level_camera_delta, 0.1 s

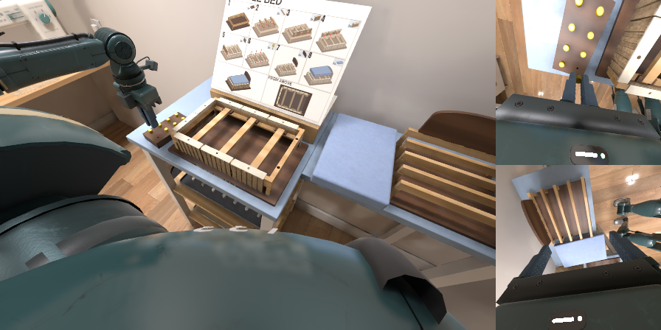R 490 116 233, 1 100 0, -52 0 -86, 110. L -289 380 466, -1 100 0, 86 1 -52, 10. Base. Head 31 52. Camera 466, 0 78 62, 100 0 0

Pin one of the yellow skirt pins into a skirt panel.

R500500500 L519459500500500500490 B500500500
